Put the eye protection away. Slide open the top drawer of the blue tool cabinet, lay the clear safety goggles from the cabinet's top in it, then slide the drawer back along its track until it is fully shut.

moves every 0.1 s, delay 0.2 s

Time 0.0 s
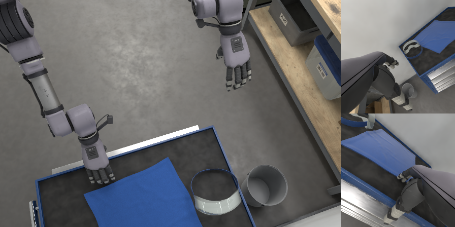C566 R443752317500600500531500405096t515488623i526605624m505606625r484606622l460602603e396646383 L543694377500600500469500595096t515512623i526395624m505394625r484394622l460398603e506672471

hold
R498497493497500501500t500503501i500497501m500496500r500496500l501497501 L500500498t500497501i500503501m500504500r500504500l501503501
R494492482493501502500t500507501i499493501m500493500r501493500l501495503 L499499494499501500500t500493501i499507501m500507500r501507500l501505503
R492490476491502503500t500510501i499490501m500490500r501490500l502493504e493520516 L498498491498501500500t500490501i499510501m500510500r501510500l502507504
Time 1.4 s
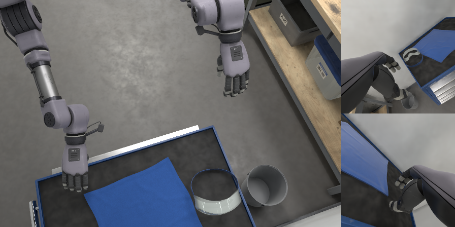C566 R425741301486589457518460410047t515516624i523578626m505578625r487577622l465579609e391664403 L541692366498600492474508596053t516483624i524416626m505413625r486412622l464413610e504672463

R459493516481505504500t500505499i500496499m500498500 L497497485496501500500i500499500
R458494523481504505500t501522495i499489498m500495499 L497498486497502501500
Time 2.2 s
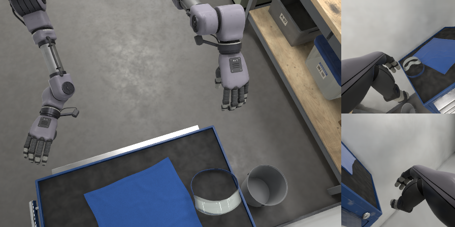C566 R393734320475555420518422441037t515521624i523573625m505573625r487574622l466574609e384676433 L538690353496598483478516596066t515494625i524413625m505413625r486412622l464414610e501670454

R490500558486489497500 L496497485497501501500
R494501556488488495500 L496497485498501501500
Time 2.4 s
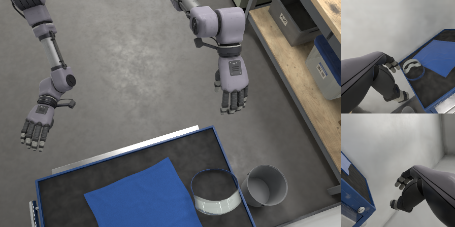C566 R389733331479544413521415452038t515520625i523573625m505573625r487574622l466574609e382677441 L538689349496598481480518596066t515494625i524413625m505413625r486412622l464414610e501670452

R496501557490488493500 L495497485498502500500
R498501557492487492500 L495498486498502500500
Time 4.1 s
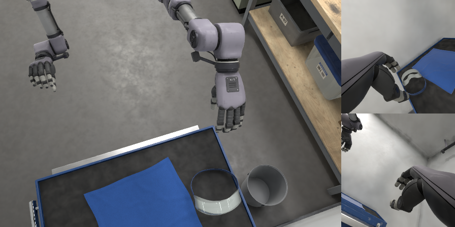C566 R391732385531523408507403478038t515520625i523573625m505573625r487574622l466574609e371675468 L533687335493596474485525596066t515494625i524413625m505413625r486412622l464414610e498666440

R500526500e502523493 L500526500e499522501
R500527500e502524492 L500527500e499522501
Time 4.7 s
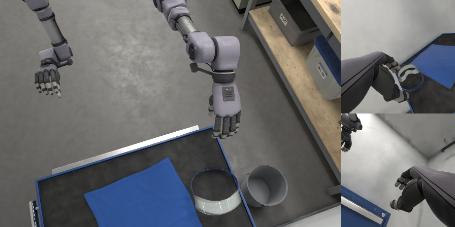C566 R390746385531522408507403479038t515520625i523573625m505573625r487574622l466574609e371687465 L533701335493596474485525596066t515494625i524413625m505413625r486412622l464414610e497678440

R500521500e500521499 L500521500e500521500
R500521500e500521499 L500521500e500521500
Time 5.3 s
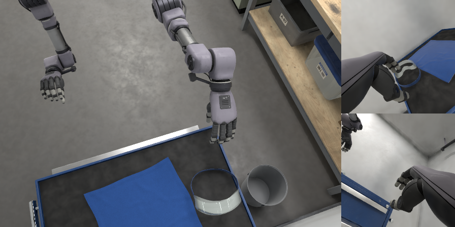C566 R391759385531522408507403479038t515520625i523573625m505573625r487574622l466574609e371700465 L533714335493596474485525596066t515494625i524413625m505413625r486412622l464414610e497691440

R500519500e500521502 L500519499e500521500
R500516500e498520507 L500516499e501521499
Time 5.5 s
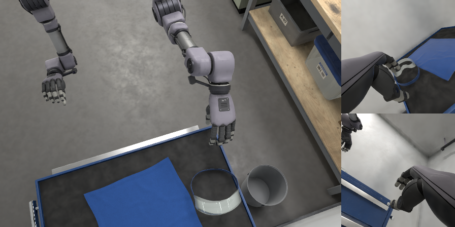C566 R390763385531523408507403478038t515520625i523573625m505573625r487574622l466574609e371705466 L533718335493596474485525596066t515494625i524413625m505413625r486412622l464414610e497695440

R500510500e498514508 L500510500e501515499
R500504500
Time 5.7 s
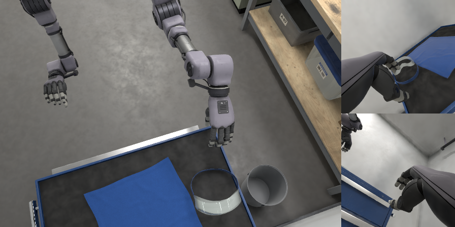C566 R390767385531523408507403479038t515520625i523573625m505573625r487574622l466574609e371709466 L533722335493596474485525596066t515494625i524413625m505413625r486412622l464414610e497700440

hold
hold
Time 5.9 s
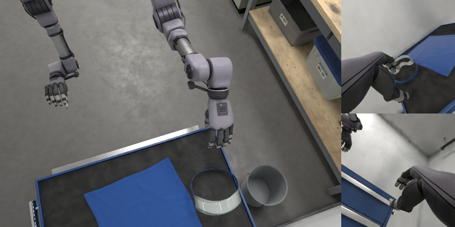C566 R390769385531523408507403478038t515520625i523573625m505573625r487574622l466574609e370712468 L533725335493596474485525596066t515494625i524413625m505413625r486412622l464414610e497703440

hold
hold
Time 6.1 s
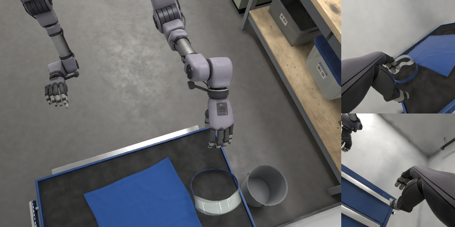C566 R390769385531523408507403478038t515520625i523573625m505573625r487574622l466574609e370712468 L533724335493596474485525596066t515494625i524413625m505413625r486412622l464414610e497703440

B502500500
B512499500
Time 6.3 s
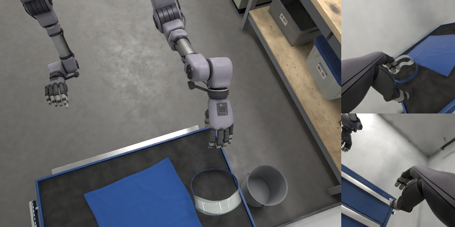C566 R390769385531523408507403478038t515520625i523573625m505573625r487574622l466574609e370712468 L533725335493596474485525596066t515494625i524413625m505413625r486412622l464414610e497703440

B526498500
B541497500
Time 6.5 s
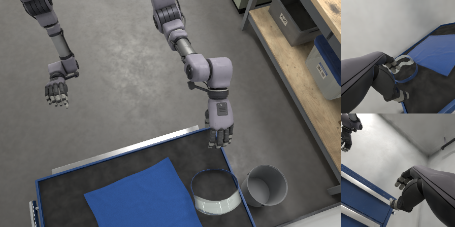C566 R391770385531523408507403478038t515520625i523573625m505573625r487574622l466574609e370712468 L533725335493596474485525596066t515494625i524413625m505413625r486412622l464414610e497703440

B552497499
B559496499
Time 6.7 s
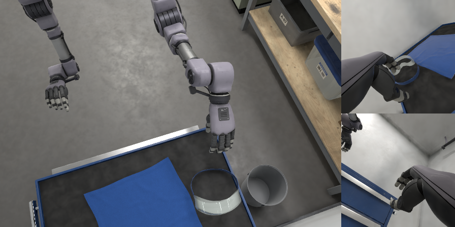C566 R392770379531523408507403478038t515520625i523573625m505573625r487574622l466574609e372712463 L535725328493596474484525596066t515494625i524413625m505413625r486412622l464414610e499703435

B559496499
B556496500
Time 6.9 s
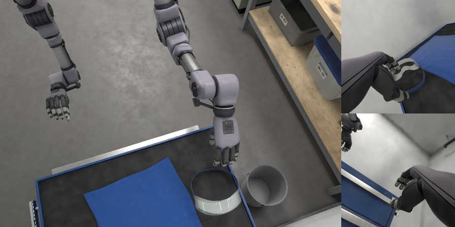C566 R395770367531523408507403478038t515520625i523573625m505573625r487574622l466574609e374712453 L537725317493596474485525596066t515494625i524413625m505413625r486412622l464414610e501703425

B546497500
L500501502500500500500 B533497500
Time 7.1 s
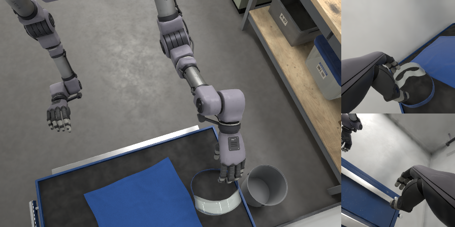C566 R398769354531523408507403478038t515520625i523573625m505573625r487574622l466574609e377712441 L540725304493596474485525596066t515494625i524413625m505413625r486412622l464414610e504703412

B518498499
hold
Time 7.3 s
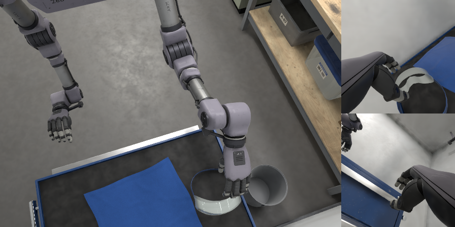C566 R400769345531522408507403479038t515520625i523573625m505573625r487574622l466574609e380712430 L543724295493596474485525596066t515494625i524413625m505413625r486412622l464414610e507703402

hold
hold
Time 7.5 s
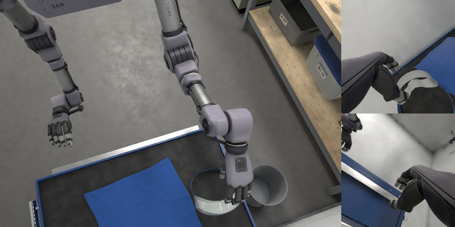C566 R400769342531522407507403479038t515520625i523573625m505573625r487574622l466574609e381712426 L543724291493596474485525596066t515494625i524413625m505413625r486412622l464414610e508703397

hold
hold
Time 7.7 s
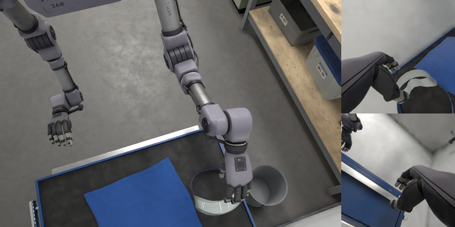C566 R400770343531523408507403478038t515520625i523573625m505573625r487574622l466574609e381712426 L543725293493596474485525596066t515494625i524413625m505413625r486412622l464414610e508703397

hold
hold
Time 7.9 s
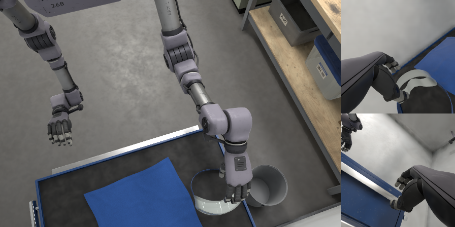C566 R400770343531523408507403478038t515520625i523573625m505573625r487574622l466574609e381712426 L543725292493596474485525596066t515494625i524413625m505413625r486412622l464414610e507703398

R505500486 L499505487t500498500i500503500m500503500r500503500l500501500
R510499472 L498512475500501500500t500497500m500501500
R513498460 L497521469t500487499i499507500m500504500r500502500
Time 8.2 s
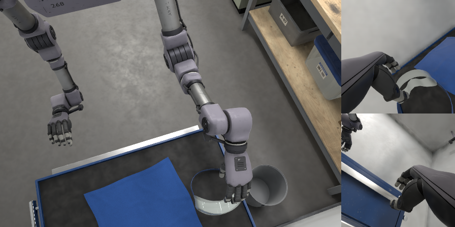C566 R400770343531523408507403478038t515520625i523573625m505573625r487574622l466574609e381712426 L543725292493596474485525596066t515494625i524413625m505413625r486412622l464414610e508703398

R514499459 L498530474t500499500i500501500m500501500
R513501463 L497536483t500495500i500503500m500503500
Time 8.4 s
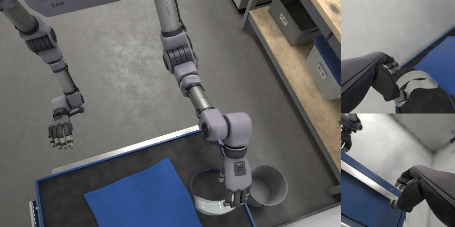C566 R402769338531523407507403478038t515520625i523573625m505573625r487574622l466574609e382713423 L542727288493596474485525596063t515493625i524415625m505414625r486414622l464417611e507701393

R511500468t500503500i500499500m500499500r500498500l500499500 L498533490t500501500r500502500l499495498
R507499477t500506500i500496500m500495500r500495500l501495500 L499524496t500496500i500505500m500505500r500505500l500498498
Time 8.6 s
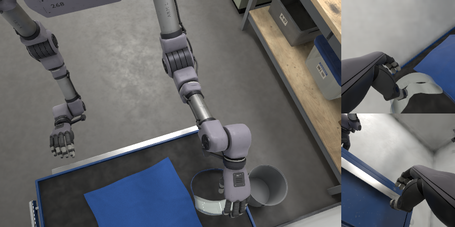C566 R405769329531522407507403479038t515520625i523573625m505573625r487574622l466574609e384714416 L542733282492596474486524596054t515486624i524418625m505416625r486415622l465418611e506698389

R504499487t500506500r500495500 L499514499t500496500i500505500m500505500
Rt500506500i500496500m500495500r500495500l501495500 Lt500496500i500505500m500505500r500505500
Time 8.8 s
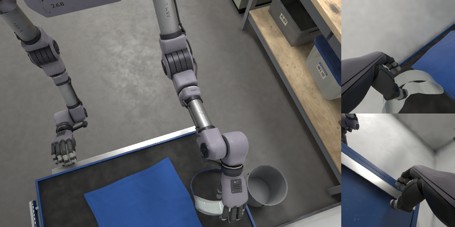C566 R408769322531522407507403479037t515521625i523573625m505573625r487573622l466574609e386715411 L542740279492596474486525596054t515487625i524418625m505417625r486415622l465418611e506697387

Rt500505500i500496500m500495500r500495500l501495500 L500502500t500496500i500505500m500505500r500505500l500502499
Rt500505500i500496500m500495500r500495500l501495500 Lt500497500i500505500m500505500r500505500l501505500
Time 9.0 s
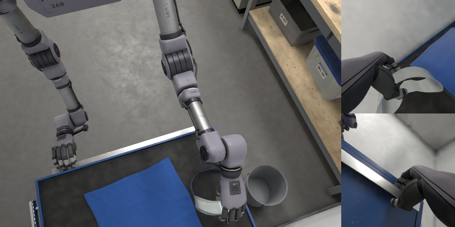C566 R409769319531523407507403479030t515525625i523570625m505570625r487570622l467570609e386715408 L541743279493596474486525596049t515485625i523421625m505420625r486419622l464417610e506696386

Rt500505500i500496500m500495500r500495500l501495500 Lt500496500i500505500m500505500r500505500l501506500
R500500500t500500499i500496500m500501500r500494500l501495500 Lt500496500i500505500m500505500r500505500l501506500
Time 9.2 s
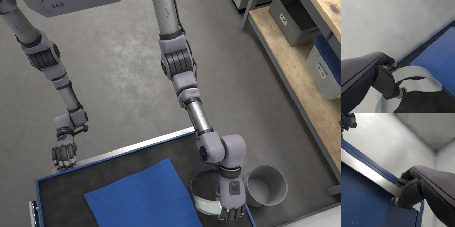C566 R409769318531523407507403478025t515528625i522568625m505567625r487567622l468568609e386715408 L541744279493596474486525596044t515483625i523424625m505422625r486421622l464417609e506696386

Ri500496500r500500499l501495500 Lt500501500i500499500m500505500r500505500l501506500
Rt501511497i500497499m500497499r500497499l501497500 Li500499500m500505500r500505500l501506500
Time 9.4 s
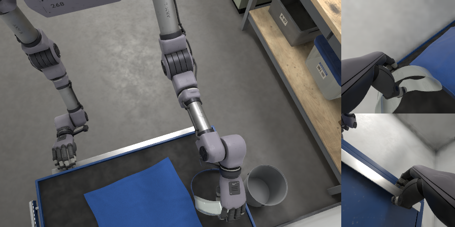C566 R409769318531523407507403478021t515529625i522566625m505565626r488565622l468565609e386715408 L541744279493596474486525596040t515482625i523426625m505426625r487424622l465421609e506696386

Rt503527491i499489496m500492497r500496498 Lt501484497i499508498m500503499r501506500l501507500
Rt505540482i499482493m500488496 L500500500t502466490i499518496m500506498l501506500
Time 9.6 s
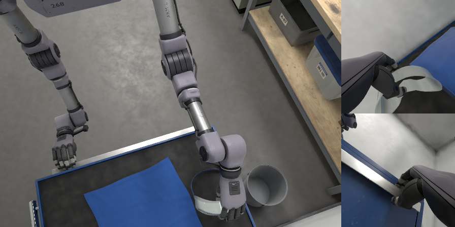C566 R409769318531522407507403479022t515528624i522565625m505566625r488564622l469562610e386715408 L541744279493596474486525596039t515482625i523427626m505428625r487427622l466425609e506696386

Rt506541479i498479492m500488495r500494498l500498499 Lt504455482i498523493m500510496
R499500503500500500500 L500495500t504458483m500511496r501507498
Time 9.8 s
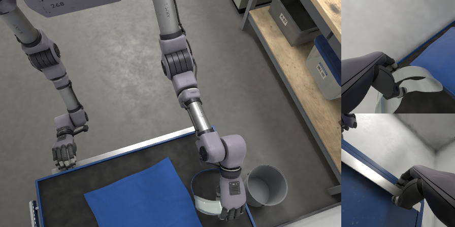C566 R409769318530523407507403479018t515531624i522564625m505565625r488564622l469561610e386715408 L541744279493596474486525596038t515482625i523427625m505429626r487431622l467429609e506696386

R498500506t506539480l500497499 L499491501t505458483i498525493m500514496r501508497l500502500
R496500512 L498485503t505459483m500514495
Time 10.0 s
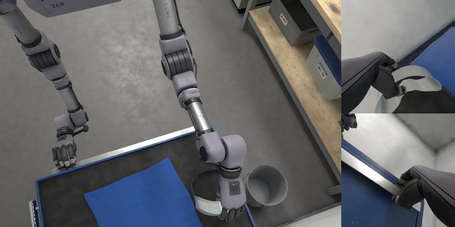C566 R409769318530522407507402479016t515532624i522564625m505564625r488564622l469561610e387715408 L541744279493596474486525596035t515478624i523428625m505428625r487431622l468432609e506696386

R494500518l500498500 L496482508500501500500
R491500528 L490482519500503500500r500506499
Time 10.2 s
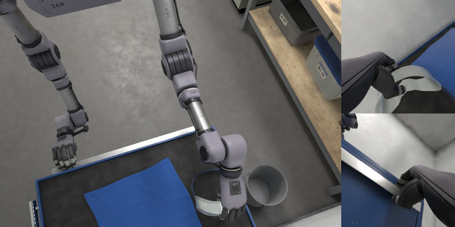C566 R409769319530521407507402480016t515532624i522564625m505564625r488564622l469561609e387715407 L542742279493596474486525596034t515478624i523428625m505428625r487431622l468433609e506697386

R488500537 L483488530501505500500
R485500546l500497499 L476491539501508500500
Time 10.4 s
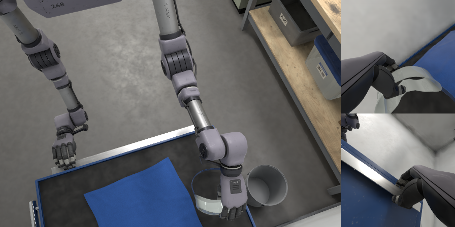C566 R408769321531521407507402480017t515532624i522564625m505564625r488564622l469561609e386715409 L541737279493596473486525596034t514479624i523429625m505429625r487432621l468434609e505698388

R484500550 L473493545500510501500
R483500553 L472496548500511501500
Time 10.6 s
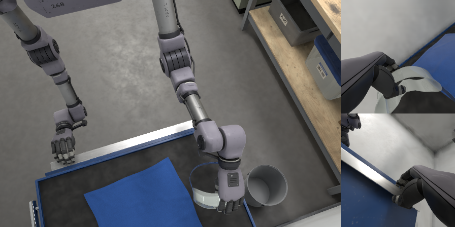C566 R406769327531521407507402480016t515532624i522564625m505564625r488564622l469561609e384715415 L538734285492596474489525596034t514479624i523429626m505429625r487432622l468434609e504702393

R482500555 L471498550500511501500
R482500557 L471500550501511501500t506457482i498523492m500512496
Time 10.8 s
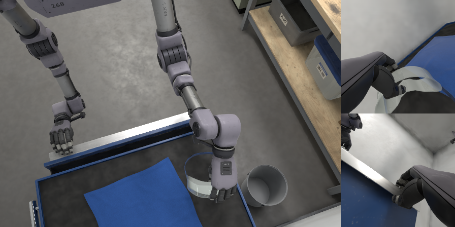C566 R403769337530521407507402480016t515532624i522564625m505564625r488564622l469560609e382714422 L532733294491596474496525597034t514479624i523429626m505429625r487432622l468434609e501706401

R482500556 L472501549501511501500
R483499554 L472502548501511500500
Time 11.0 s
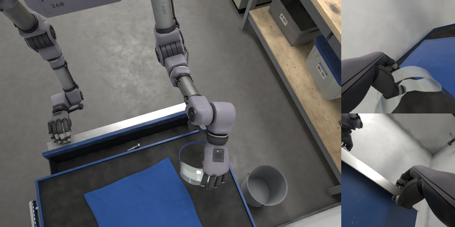C566 R399769347530521407507402480016t515532624i522564625m505564625r488564622l469560609e380712429 L526732304489596475503526597034t514479624i523429626m505429625r487432622l468434609e499710410

R483499552l500498500 L471503549501511500500
R485500547 L471505549500510501500
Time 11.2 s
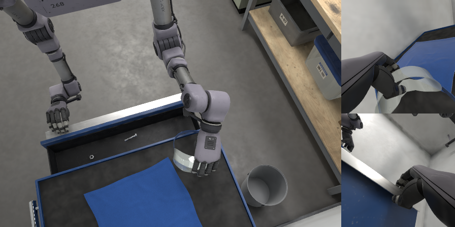C566 R396769358530521407507402480016t515532624i522564625m505564625r488564622l469560609e378710434 L520732314487596476510525596034t515479624i523429625m505429625r487432622l468434609e497713419

R487500541 L472506549500510501500
R490500532 L472507548501510501500
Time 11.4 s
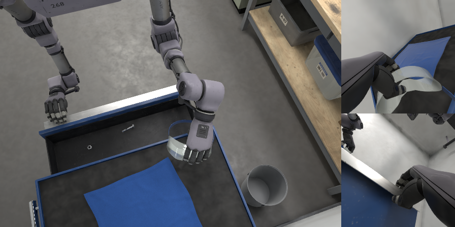C566 R392769369530521407507402480016t515532624i522564625m505564625r488563621l469560609e377708439 L514732324486596477518525595034t515479624i523429625m505429625r487432622l468434609e494715428

R492499524l500497499 L472508548501511501500
R495499516 L472510548501511501500
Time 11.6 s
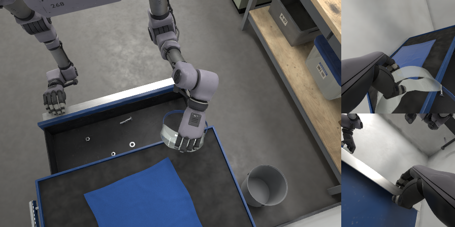C566 R390769377530521407507402480016t515532624i522564625m505564625r488563621l469561609e376707441 L508733335484596478524525594034t515479625i523429625m505429625r487432622l468434609e492715438

R497500511 L473512548501510501500
R498500506l499498500 L476514542500509501500
